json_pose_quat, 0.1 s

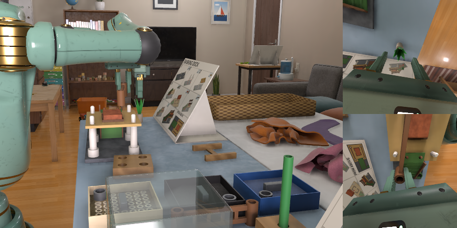R 480 39 181, 2 1 -100, -99 12 -1, 22. L 642 253 125, 0 0 -100, 34 94 0, 66. Base. Camera -1 -1081 360, 50 84 -21, 86 -51 0
{"right": {"position": [0.480, 0.039, 0.181], "rotation": [0.009, -0.664, 0.747, -0.002], "gripper": 0.022}, "left": {"position": [0.642, 0.253, 0.125], "rotation": [0.001, -0.174, -0.985, -0.002], "gripper": 0.066}, "base": [0.000, 0.000, 0.000]}

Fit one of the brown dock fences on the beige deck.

{"right": {"position": [0.416, 0.040, 0.179], "rotation": [0.003, -0.684, 0.730, 0.000], "gripper": 0.000}}
